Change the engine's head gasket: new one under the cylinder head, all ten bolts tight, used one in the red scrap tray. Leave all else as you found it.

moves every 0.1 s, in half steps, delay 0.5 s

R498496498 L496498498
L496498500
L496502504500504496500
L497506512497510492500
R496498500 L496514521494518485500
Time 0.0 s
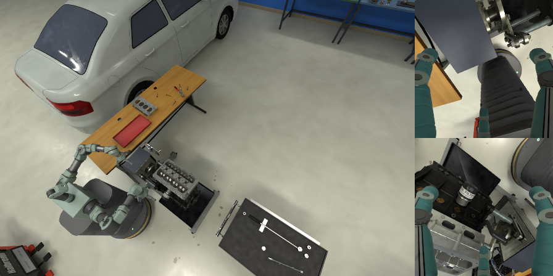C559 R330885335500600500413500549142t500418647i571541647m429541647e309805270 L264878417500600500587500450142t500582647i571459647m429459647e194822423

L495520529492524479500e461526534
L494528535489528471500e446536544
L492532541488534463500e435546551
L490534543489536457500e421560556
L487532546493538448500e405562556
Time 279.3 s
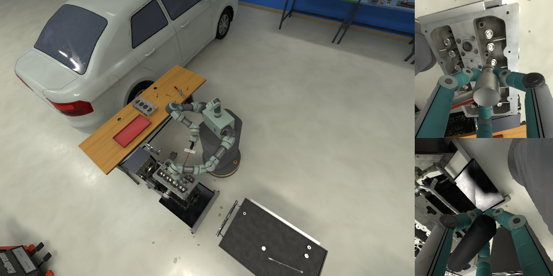C559 R428889462480597488595516473004t500490647i508505647m491505647e395788501 L401870365492599492473490404015t500524645i512496646m491497645e471835380

R484520518499498494500 L492522515499496494500
R487522511 L493524511
R492524505t500503499 L496526504
R498522500498500500500 L500524500
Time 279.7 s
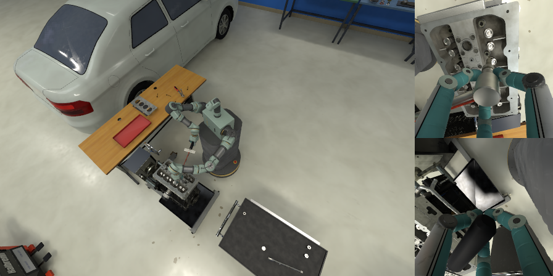C559 R428889462481597488595515474004t500490646i508505647m491505646e393790502 L400871365493599492473490404015t500524645i512496646m491497645e471836380

R500518498 L502516498
R500510500 L502508500
hold
hold
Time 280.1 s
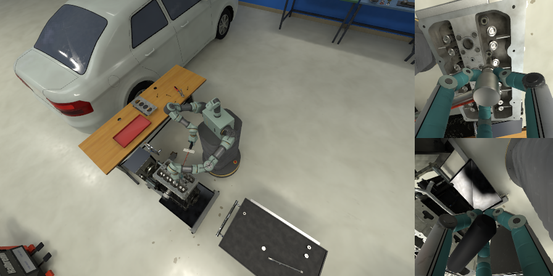C559 R425894464484598488596512475004t500490646i508505647m491505646e388795503 L399876367496600491475490404015t500524645i512496646m491497645e468838382

hold
hold
R502500502 L502498504
R500504502m501496499 L502502502
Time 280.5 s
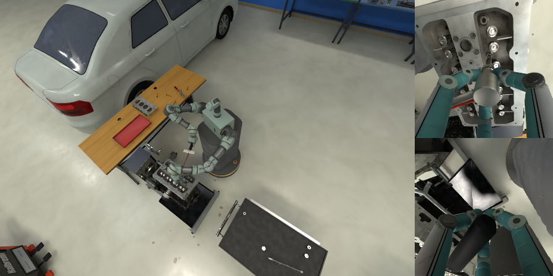C559 R424897464484598488596512475004t500490647i508505647m491505646e387797502 L398880366496600491475491404015t500524645i512496646m491497645e468840382

R500508502 L502506502
R500506502 L502504502
R502506502 L502504502
R502504502 L502502502
R502504502 L502504502
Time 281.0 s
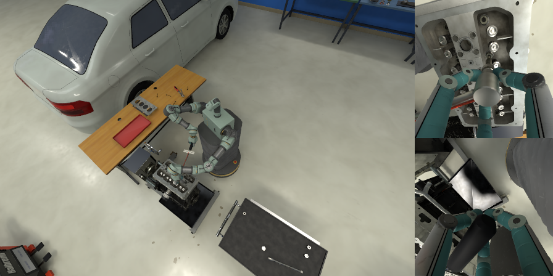C559 R424898464484598488596512475004t500490647i508505647m491505646e387798501 L398880366496600491475490404015t500524645i512496646m491497645e468841382

R500506502 L500504502t499465479i473523473m530524469
R500508502 L500506502
R500508502 L500506502
R500504502 L502502502
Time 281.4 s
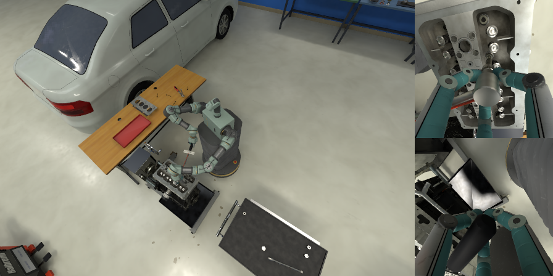C559 R424900463484598487596512475004t500490647i508505647m491505647e386800500 L398882366496600491475490404015t500524645i512496646m491497645e468842382

hold
hold
R481496508500494502500 L502496502500494500500
R461494512500490504500 L500496502502490502500
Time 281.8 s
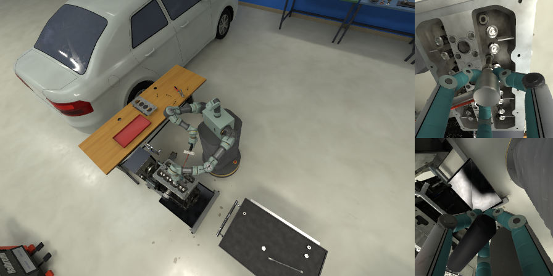C559 R424901463484598488596512475004t500490647i508505647m491505647e386801499 L398884366496600491475491404015t500524645i512496646m491497645e468843382

R445492516503486506500 L498496502502486502500
R443492516503486506500 L498496504502486502500
R443494514501488506500t500499501m503491498 L498496504500486502500
R443494512500490504500t500498501m505487497 L500496502500486504500
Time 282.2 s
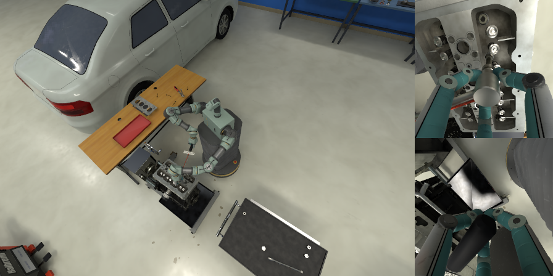C559 R424902463484598487596512475004t500490647i508505647m491505647e386802499 L398885366496600491475490404015t500524645i512496646m491497645e468844382

R445494512500492504500m506482496 L500496502500488504500
R447496512500494502500i499500499m507475494 L502496502502488502500
R449496511500496502500t500499500m509470493 L502496502502490500500
R447496510498498500500i499499499m511465492 L502496502502490500500
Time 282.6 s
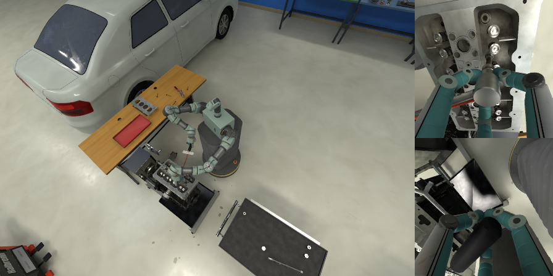C559 R417902465483598488598515485009t500492646i509505647m489517648e381802507 L397885366495600492482491402015t500524645i512496646m491497645e468843382

R443496510498498500500m512461490 L502496502500490500500
R441496510498498500500m513457489 L502496502500490500500t499465479i471521473m528525469
R437496511500498500500m515454487 L502496502500488500500
R435494511500498500500m516448485 L502496502502488500500
